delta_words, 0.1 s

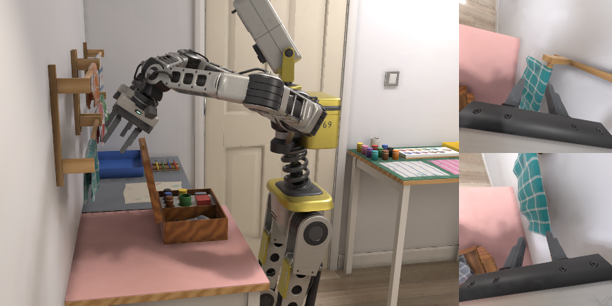R -331 312 1458, -51 80 -31, -80 -58 -17, 42. L -292 312 1271, -57 82 -8, -80 -57 -17, 42. Base. Camera 716, 0 25 97, 100 -2 0

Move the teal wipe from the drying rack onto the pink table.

R left 27 down 5 near 7 tipleft 2 L left 27 down 6 near 8 tipleft 2 B500500500
